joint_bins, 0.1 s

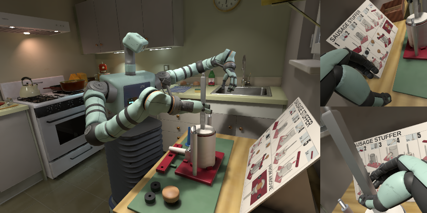R joints 63 34 -17 83 105 -71 65, 606 -43 253, -22 88 -42, 97 24 1, 23, tips 13 22 104, 18 57 106, 4 57 105. L joints 80 92 -53 98 141 -75 28, 509 301 262, -15 -31 -94, -91 42 0, 39, tips 13 -13 104, 18 -65 106, 4 -65 105. Torso joints 226. Base. Camera 976 -551 448, -74 61 -28, 65 76 -6

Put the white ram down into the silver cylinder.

132 129 128 127 130 127 131 73 128 128 128 128 128 128 128 128 128 128 128 128 128 128 128 128 126 128 128 128 128 128 128 128 128 128 128 128 128 128
